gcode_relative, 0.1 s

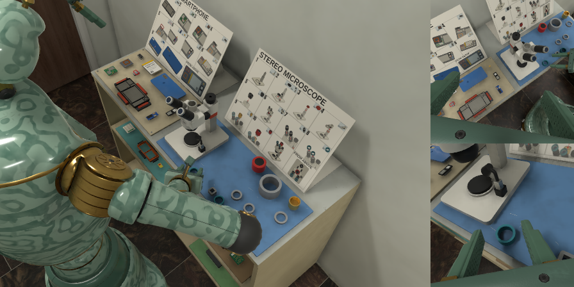R 387 -163 69, 74 35 -57, 43 -90 0, 51. L 453 175 496, 40 -46 -80, -85 -50 -14, 110. Base. Camera -123 -657 1139, 48 37 -80, 61 -79 0

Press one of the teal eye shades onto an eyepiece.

G4 P0
